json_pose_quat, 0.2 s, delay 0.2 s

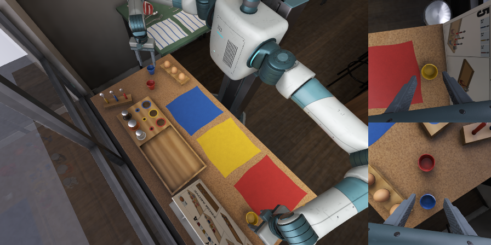R 427 -310 109, 1 0 -100, 80 -60 1, 72. L 414 672 108, 0 0 -100, 99 14 0, 66. Base. Camera 629 463 892, -22 -37 -91, -86 52 -1
{"right": {"position": [0.427, -0.310, 0.109], "rotation": [0.002, 0.894, 0.448, 0.005], "gripper": 0.072}, "left": {"position": [0.414, 0.672, 0.108], "rotation": [0.002, 0.655, 0.756, -0.001], "gripper": 0.066}, "base": [0.000, 0.000, 0.000]}

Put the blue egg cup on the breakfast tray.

{"right": {"position": [0.412, -0.332, 0.053], "rotation": [0.003, 0.894, 0.448, 0.001]}, "left": {"position": [0.415, 0.672, 0.108], "rotation": [0.002, 0.655, 0.756, 0.000]}}
